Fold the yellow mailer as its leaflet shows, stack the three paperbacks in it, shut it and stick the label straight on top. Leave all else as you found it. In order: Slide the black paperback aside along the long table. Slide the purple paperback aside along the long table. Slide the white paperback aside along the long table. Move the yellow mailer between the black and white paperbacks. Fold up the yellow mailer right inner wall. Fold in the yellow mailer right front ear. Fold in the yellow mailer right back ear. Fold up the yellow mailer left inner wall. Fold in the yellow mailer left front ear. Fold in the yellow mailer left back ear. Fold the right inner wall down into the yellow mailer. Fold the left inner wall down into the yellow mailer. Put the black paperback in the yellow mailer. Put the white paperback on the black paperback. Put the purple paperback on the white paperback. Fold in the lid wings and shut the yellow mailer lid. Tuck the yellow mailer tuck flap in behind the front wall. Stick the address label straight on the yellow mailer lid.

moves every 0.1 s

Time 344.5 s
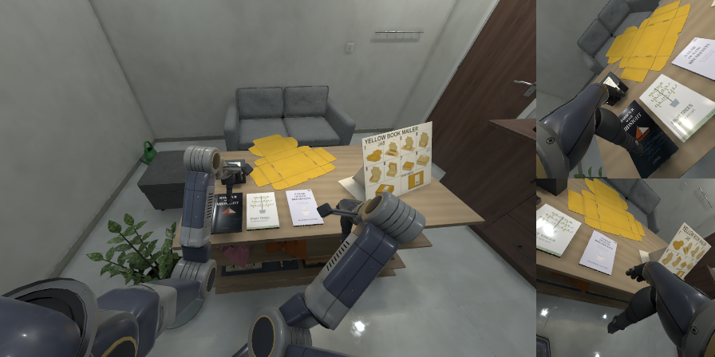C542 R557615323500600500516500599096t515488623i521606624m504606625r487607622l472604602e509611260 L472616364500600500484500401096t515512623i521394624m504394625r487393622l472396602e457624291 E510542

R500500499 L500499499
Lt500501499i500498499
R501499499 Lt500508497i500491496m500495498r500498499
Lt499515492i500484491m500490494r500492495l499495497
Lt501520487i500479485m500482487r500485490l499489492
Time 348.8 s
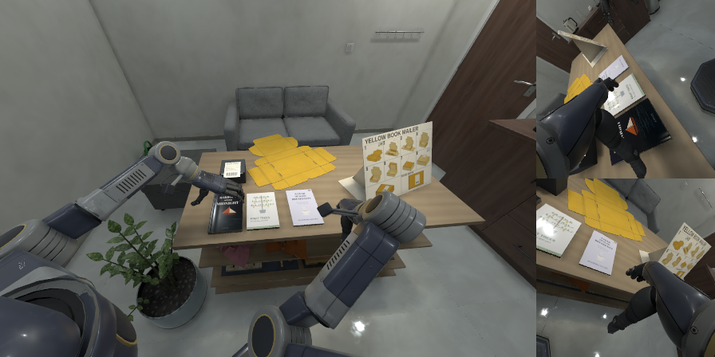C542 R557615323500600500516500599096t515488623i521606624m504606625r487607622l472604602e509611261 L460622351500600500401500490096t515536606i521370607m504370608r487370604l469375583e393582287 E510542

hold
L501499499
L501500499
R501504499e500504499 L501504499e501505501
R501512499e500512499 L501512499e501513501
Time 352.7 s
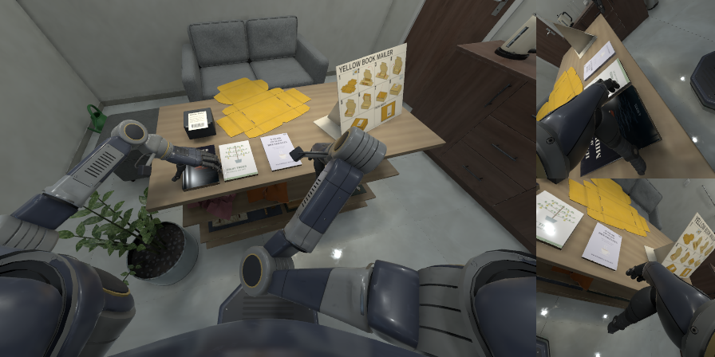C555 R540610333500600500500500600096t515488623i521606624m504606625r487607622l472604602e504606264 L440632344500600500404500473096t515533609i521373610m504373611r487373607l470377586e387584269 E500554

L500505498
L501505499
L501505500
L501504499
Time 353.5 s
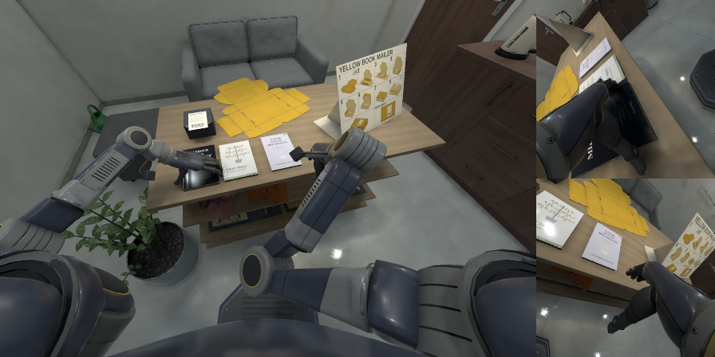C555 R540610333500600500500500600096t515488623i521606624m504606625r487607622l472604602e504606264 L440637344500600500404500473096t515533609i521373610m504373611r487373607l470377586e388587268 E500554

L500504499
L500505499
L501505499
L501498499
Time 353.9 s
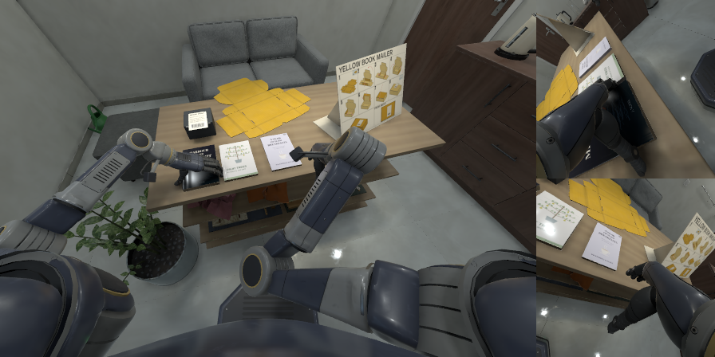C555 R540610334500600500500500600096t515488623i521606624m504606625r487607622l472604602e504607264 L440639344500600501404500473096t515534609i521373610m504373610r487373607l470377586e388588268 E500554

hold
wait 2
L501499499
hold
L501498499t499500500
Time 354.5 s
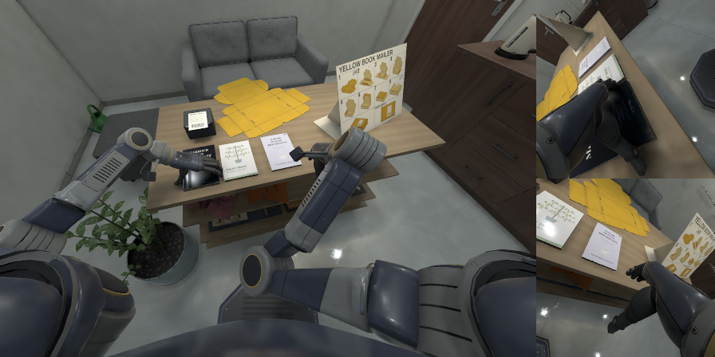C555 R540610333500600500500500600096t515488623i521606624m504606625r487607622l472604602e504606264 L440638344500600500404500473096t515533609i521373610m504373611r487373607l470377586e388588268 E500554

L501496499500501500500
L501495500t500498501i500502501r500503503l501503503
L502497500t500492505i500506503m500502501
L503500500t500499501i500503502m500502502r500501501l500501501
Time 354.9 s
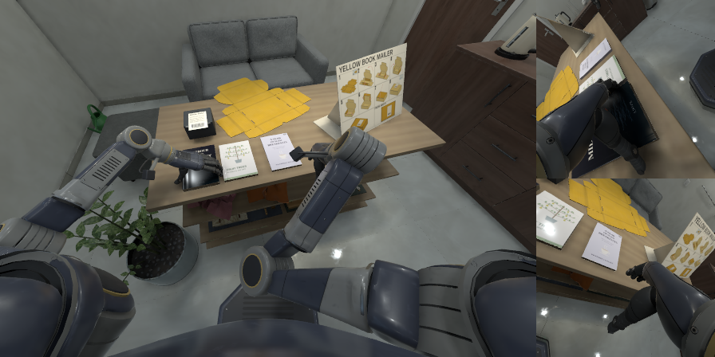C555 R540610333500600500500500600096t515488623i521606624m504606625r487607622l472604602e504606264 L440637344500600500403500474096t515531611i521376611m504373611r487375609l471380589e388587269 E500554

L503501500t500498503i500503503m500504504r500504503l501502503
L503500500t500504498i500497499m500504504r500505504
L502500499i500497498m500505504l501503503
Lm500505504r500504503l500504504
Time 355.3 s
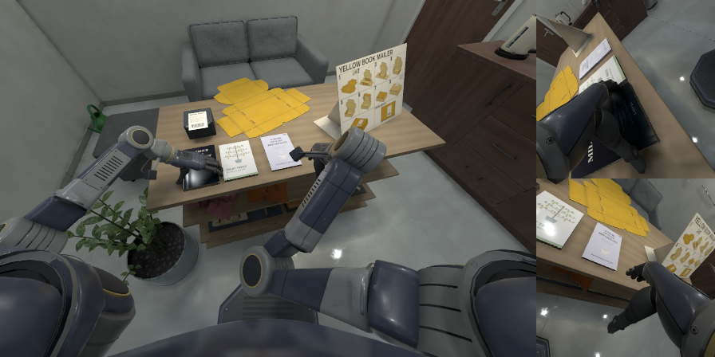C555 R540610333500600500500500600096t515488623i521606624m504606625r487607622l472604602e504606264 L441637345500600500403500474096t515532611i521375612m504377615r488379613l472382591e388587269 E500554

L501500499t500494504i500505503m500502500l500503503
Lt500492505i500506504
Lt500492505i500506504m500502500r500502501
Lt500496502i500502501l500501501
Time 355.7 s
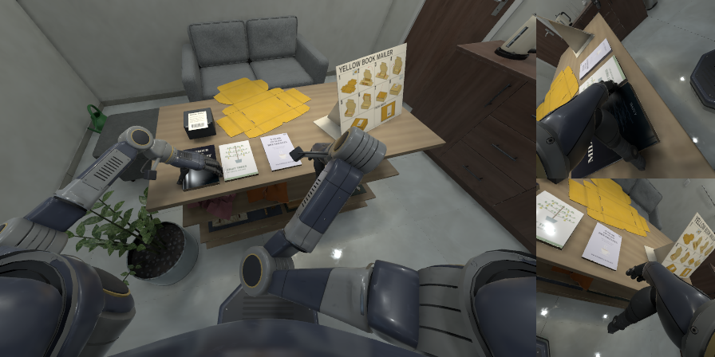C555 R540610333500600500500500600096t515488623i521606624m504606625r487607622l472604602e504606264 L441637345500600500403500474096t515528613i521379614m504379615r487381614l472385594e388587269 E500554

Lt500498501
Lt500496502i500504502m500503502l500502502
Lt499496502i500505503m500504502r500503501l500502502
L498501498500496500500i500506503m500505502
L491501495500489500500t499494503i500506503m500505502l500502501
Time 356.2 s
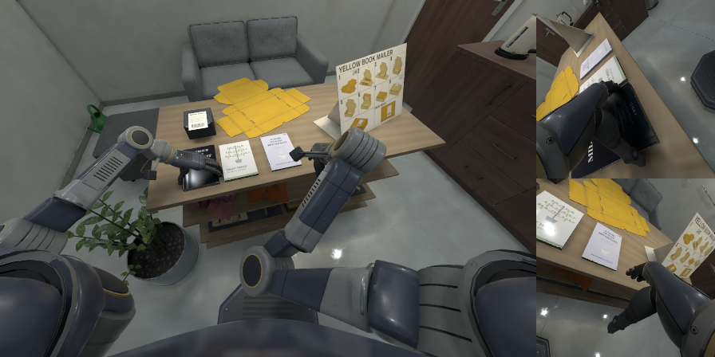C555 R540610333500600500500500600096t515488623i521606624m504606625r487607622l472604602e503606264 L441637345501600500404501472096t515526615i521380615m504380616r488381614l472388597e388588268 E500554

L485501492500481501500t500493504i500507504m500505503
L484501489500475501500e490501467
L486501487500472501500t502491504i499509505m500507503r500504502
L489501486499470501500t503490504i499510505m499508503l500501501
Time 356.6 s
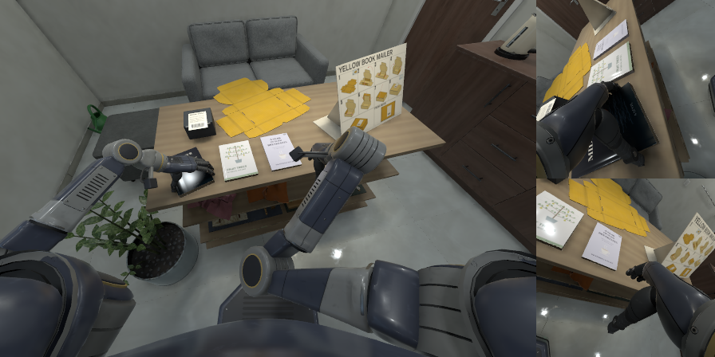C555 R540610334500600500500500600096t515488623i521606624m504606625r487607622l472604602e503606264 L434637341500600501419501441096t514525616i521380616m504380617r488381614l472389597e384589256 E500554

L492502485499470500500t503488505i499511505r500505502
L492502485500471500500
L492502485500471501500t501487505i499512505m499507503r500505502
L492502485499470501500t499486505m500507502e503506477
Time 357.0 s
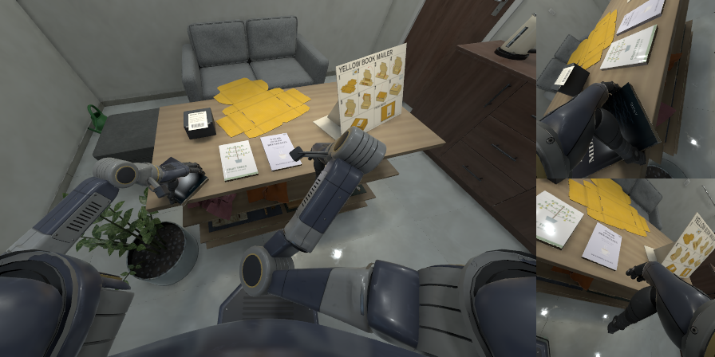C555 R540610334500600500500500600096t515488623i521606624m504606625r487607622l472604602e503606264 L431637336500600501447501415096t516524616i521381616m504381618r487382615l472390598e384591242 E500554

L492502485499470500500
L491502485499470500500t499485505i500514505m500508502r501506503
L491502486499472500500
L492502487499475501500
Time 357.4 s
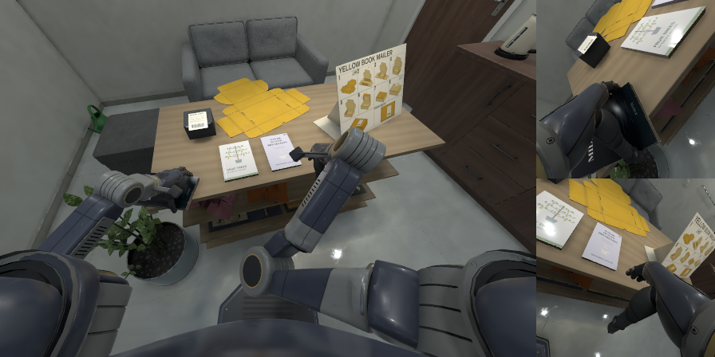C555 R540610334500600500500500600096t515488623i521606624m504606625r487607622l472604602e503607264 L427637329501600501494501400096t516523616i521380616m504381618r488381615l472390598e388598234 E500554

L493502489499479501500t499487505i499514506m499509503r500509503
L495502491499484500500
L497502493499489500500t498490504i499512505m499508502r500508503
Lt497492503i500510505m499507502r500506503
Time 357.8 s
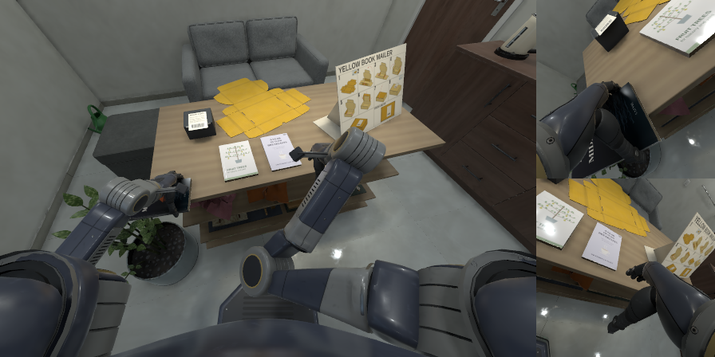C555 R540610334500600500500500600096t515488623i521606624m504606625r487607622l472604602e503607264 L425637326500600501516501401096t517523617i521381616m504382618r488382615l472390598e392603232 E500554

Lt498495502i500506503m500504501r500503502
L499501498t500499500i500501500m500501500r500501500
Lt499501499i500500499m500499499r500499499l500499499
Lt500503498i500499498m500498498r500498498l500497498
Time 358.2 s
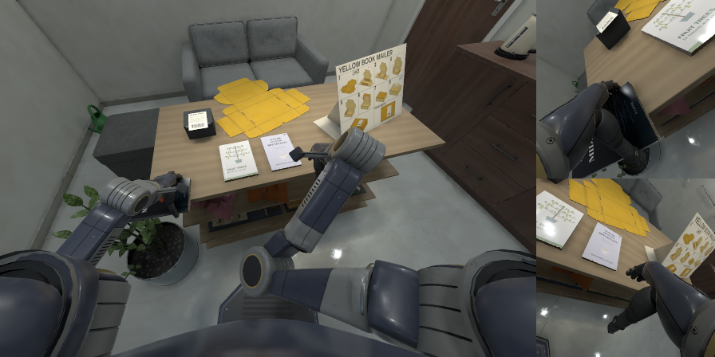C555 R540610334500600500500500600096t515488623i521606624m504606625r487607622l472604602e504607264 L425637326500600500519500402096t518524616i521378614m504379617r488380614l472390598e392603232 E500554

L500499499t498501499i500501500m500500499r500500499l500498499
L500498500t498502499i500499500m500499499r500499499l500498499
L500497501t499508494i500492494m500493494r500492493l499490491
L501497501t499510492i500491493m500492494
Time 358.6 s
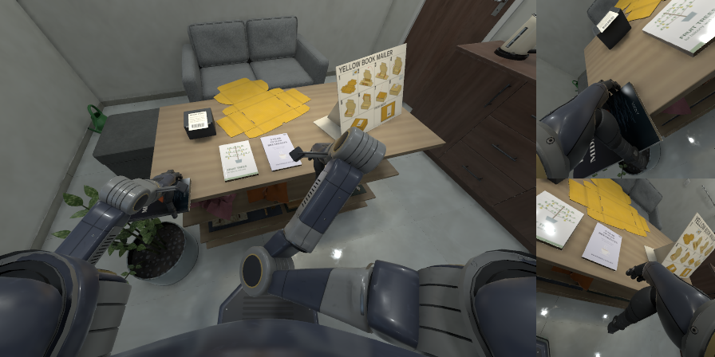C555 R540610334500600500500500600096t515488623i521606624m504606625r487607622l472604602e504607264 L425637326500600500519500402096t516532611i521373610m504375612r488375609l471383592e392603233 E500554

L501488501t499506494i500496496r500494495
L501469500l499496496e488487513
L502458501500506500500l499496495
L506462505500518500500
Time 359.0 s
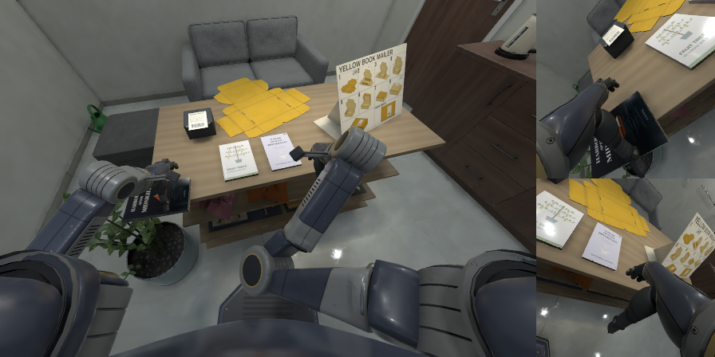C555 R540610334500600500500500600096t515488623i521606624m504606625r487607622l472604602e503606264 L425625327500600500516500401096t516535607i521371608m504371610r487371606l470378587e388597237 E500554

L508473508500526500500
L508484510500529500500
L508491510500530500500t500496505i500505505m500505504r500505504l501503503
L508494510501530500500
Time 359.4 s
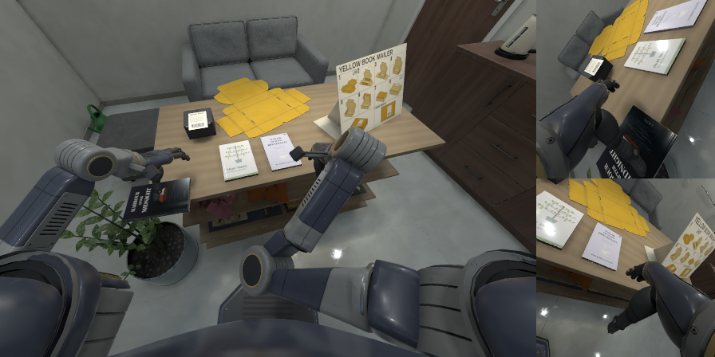C555 R540610334500600500500500600096t515488623i521606624m504606625r487607622l472604602e504606264 L429617332500600500467500406096t515533610i521374611m504374612r488374608l470378586e384589242 E500554

L508496510501530500500t500496504i500505504
L509497509500530500500t500498501l501502503e498492520
L509498509500531500500t500500499l500498499e499492524
L508498510500531500500t500499499i500502501m500501500r500500501l500501502e501494527
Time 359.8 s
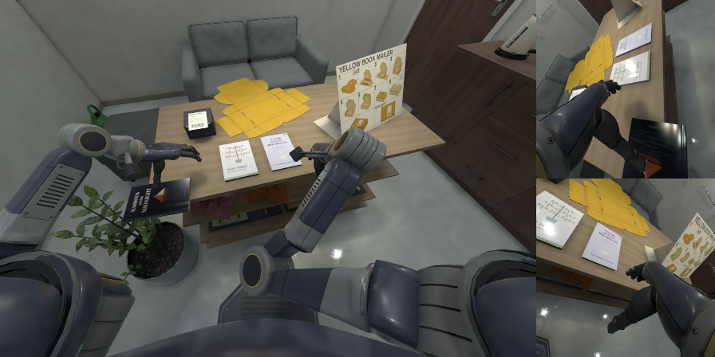C555 R540610334500600500500500600096t515488623i521606624m504606625r487607622l472604602e504606264 L432616336500600500427500431096t515531612i521377613m504376614r488376610l470378588e383586251 E500554

L508499510500530500500t500494503i500505502m500503501e504495531
L509498510501530500500t500499501i499500500m499500500e505493532
L509498509501530500500t500498502i500501501m500501501
L508498509500529501500t500494504i500503502m500502501
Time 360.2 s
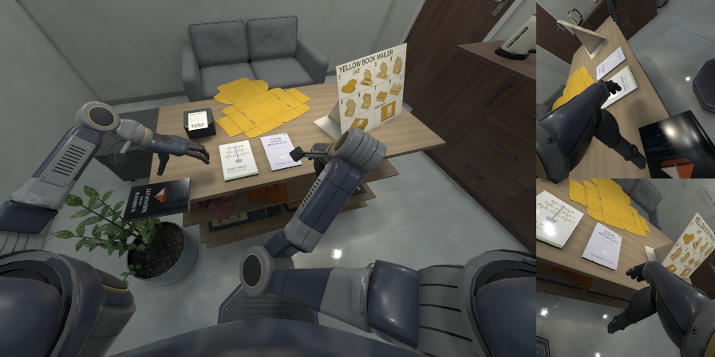C555 R540610333500600500500500600096t515488623i521606624m504606625r487607622l472604602e504606264 L435615341500600500406500466096t516528614i521379614m504377614r488376611l471380590e385583265 E500554

L507498508500526501500t499502499i500498499m500499500
L506498507500522500500
L505498504500515500500t500505497
L503499501500507500500
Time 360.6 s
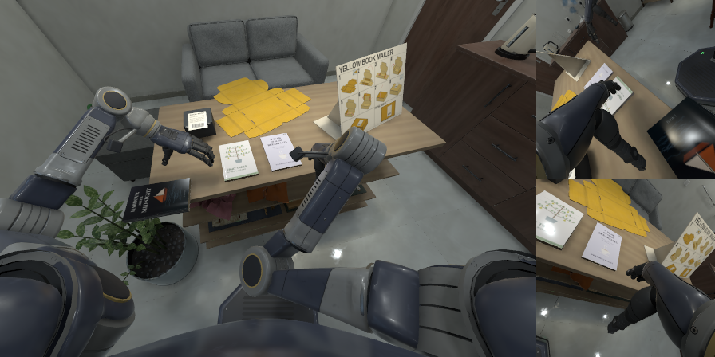C555 R540610333500600500500500600096t515488623i521606624m504606625r487607622l472604602e503606263 L438615344500600500400500500096t515529613i521377613m504377614r488376611l471380590e389580276 E500554

hold
hold
hold
hold
R502499501
